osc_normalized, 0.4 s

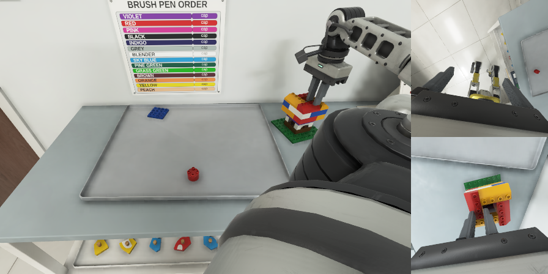R 150 -704 135, 0 -2 -100, 83 -56 1, 19. L 375 153 387, 0 0 -100, 0 -100 0, 110. Base. Head -53 41. Camera 91 -68 447, 46 -61 -65, -80 -60 0

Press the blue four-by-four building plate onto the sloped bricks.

[0.354, 0.166, 0.150, 0.052, -0.044, -0.280, -0.14, 0.000, 0.000, 0.000, 0.000, 0.000, 0.000, -1.00, 0.000, 0.000, 0.000, 0.000, 0.000]
